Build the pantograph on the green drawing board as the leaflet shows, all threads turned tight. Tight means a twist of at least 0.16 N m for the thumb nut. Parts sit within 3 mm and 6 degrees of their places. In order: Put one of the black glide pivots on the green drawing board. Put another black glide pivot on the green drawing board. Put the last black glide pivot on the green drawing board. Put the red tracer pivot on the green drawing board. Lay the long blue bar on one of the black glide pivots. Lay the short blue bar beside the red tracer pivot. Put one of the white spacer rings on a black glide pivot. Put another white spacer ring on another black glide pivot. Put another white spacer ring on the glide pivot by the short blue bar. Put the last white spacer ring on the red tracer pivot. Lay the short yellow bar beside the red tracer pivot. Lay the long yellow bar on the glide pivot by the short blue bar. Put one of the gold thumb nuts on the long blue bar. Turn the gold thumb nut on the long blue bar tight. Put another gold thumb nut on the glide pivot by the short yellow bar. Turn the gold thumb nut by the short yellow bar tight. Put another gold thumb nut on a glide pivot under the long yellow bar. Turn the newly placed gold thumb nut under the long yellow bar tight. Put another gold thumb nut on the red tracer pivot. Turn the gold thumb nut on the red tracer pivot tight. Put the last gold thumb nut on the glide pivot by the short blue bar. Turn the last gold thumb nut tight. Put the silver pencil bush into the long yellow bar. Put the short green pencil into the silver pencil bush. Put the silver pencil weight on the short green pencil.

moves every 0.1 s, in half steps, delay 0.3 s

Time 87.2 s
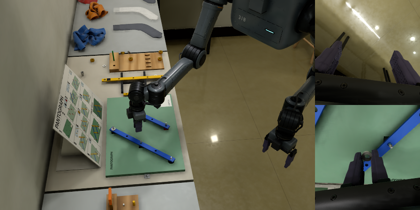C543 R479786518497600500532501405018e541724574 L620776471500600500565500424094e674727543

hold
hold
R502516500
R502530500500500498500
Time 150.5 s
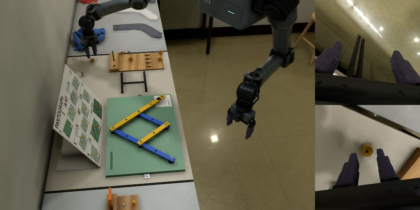C543 R401795680500600500579500561036e475702676 L589776509500600500566500424094e643727581

hold
hold
hold
hold
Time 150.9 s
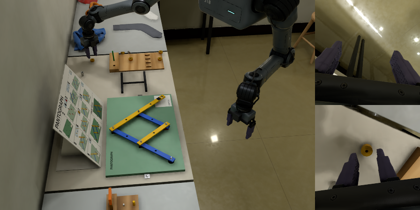C543 R402795680500600500579500561036e479707674 L589776509500600500565500424094e643726581

R498522498500492500500
R498542500500486500500e484490488
R498538500500490500500
R500528500
R498514500
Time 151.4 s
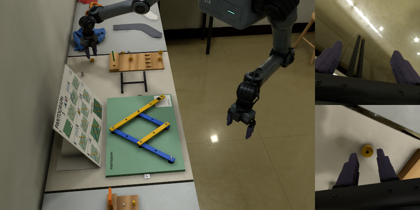C543 R401797680500600500578500563036e478706674 L589776509500600500565500424094e643726581

hold
R500500500
hold
R500500500500500500464
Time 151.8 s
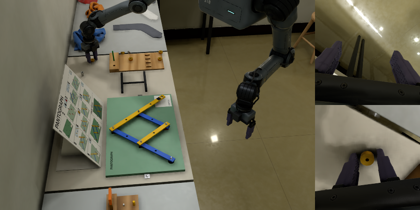C543 R401804680500600500575500567036e475704671 L589776509500600500565500424094e643726581

hold
hold
hold
hold
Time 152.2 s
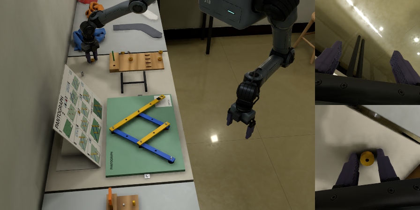C543 R401804680500600500575500567036e476705671 L589776509500600500565500424094e643726581

hold
R500496500
R500474498
R501450494500498500500
R513434478498486500500
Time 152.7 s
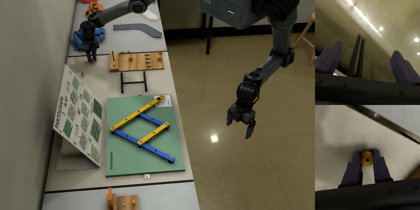C543 R401804680500600500575500567024e476705671 L589776509500600500565500424094e643726581

R527430454498474498500
R538448433500462498500e530536480
R544470416500452498500e531544456
R551488409500448498500e534548435
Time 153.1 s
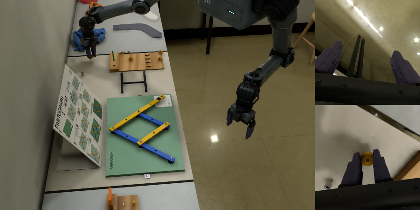C543 R402794678499600500571501570024e481708674 L589776509500600500565500424094e643726581

R551496407500448498500e537546421
R551500405500448498500e538540411
R549500403500446498500e543536402
R549502405500446498500e549530405
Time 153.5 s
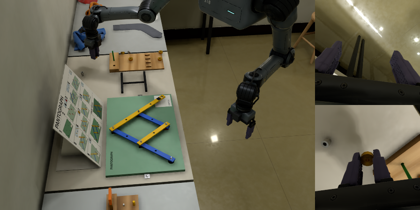C543 R411786661499600500544500590024e488718666 L589776509500600500565500424094e643727581

R551502405500448500500e552526417
R551500407500448500500e552520433
R549500409502448500500e554516447
R549500407500448500500e552514461
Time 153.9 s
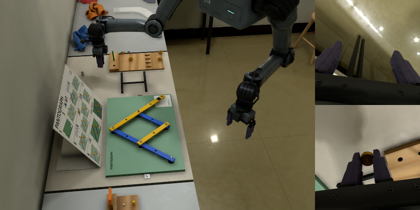C543 R423786640500600500505500600024e498726645 L589776509500600500565500424094e643726581

R549502407500448498500e549510470
R549502407500448498500e544508479
R547500410500448500500e538508483
R549500409498448500500e533506486
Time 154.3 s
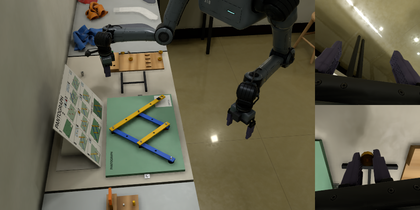C543 R434785620500600500465500594024e510730633 L589776509500600500565500424094e643727581

R549500407498448500500e522502485
R549500407500448500500e512498482
R547500408500448500500
R547500408498448498500
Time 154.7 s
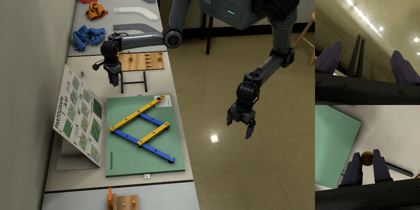C543 R445786599500600500430500572024e519732629 L589776509500600500565500424094e643727581

R549500407500448498500e498494480
R549500407500448500500
R549500409498448500500
R547498410498448500500
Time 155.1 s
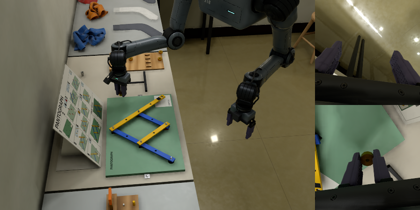C543 R456786579500600500408500538024e520731625 L589776509500600500565500424094e643727581

R547498408500448498500
R549500407500450498500
R549500407498448500500
R548500412498450500500
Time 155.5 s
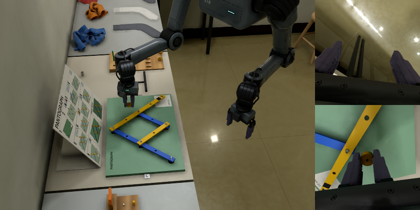C543 R467786558499600500400499498024e517728620 L589776509500600500565500424094e643727581

R544498416500452498500
R536498431500462498500e466458452
R524498451498474500500e476466465
R511500476498486500500
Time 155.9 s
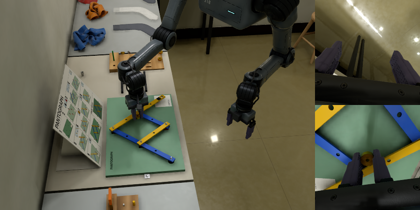C543 R478786537499600500409500459024e508722611 L589776509500600500565500424094e643727581

hold
hold
hold
B500501500
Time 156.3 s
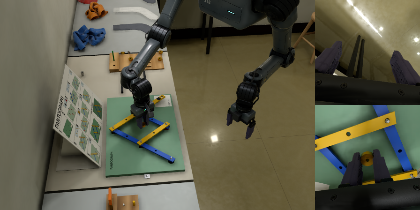C543 R484786526499600500420500440024e502714603 L589776509500600500565500424094e643727581

B500508500
B501520500
B502534500
B502546500
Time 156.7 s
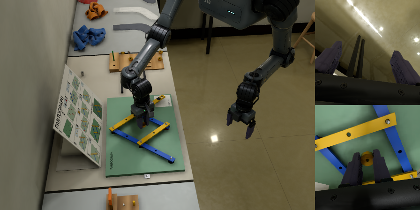C543 R484786526500600500420500440024e502714603 L589776509500600500565500424094e643727581

B502554500
R504500498 B502558500
B502558500
B502555500
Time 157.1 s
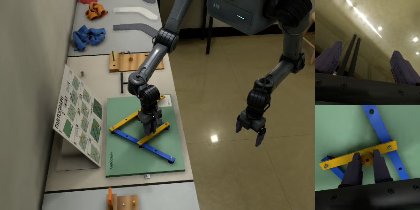C543 R494786513500600500420500440024e511715592 L599776496500600500565500424094e652727570

B502547499
B502537499
B501524500
B500509500
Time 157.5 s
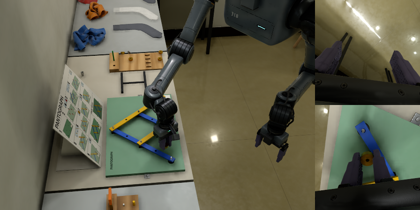C543 R511786493500600500420500440024e527715572 L616776476500600500565500424094e668727550

hold
hold
hold
hold
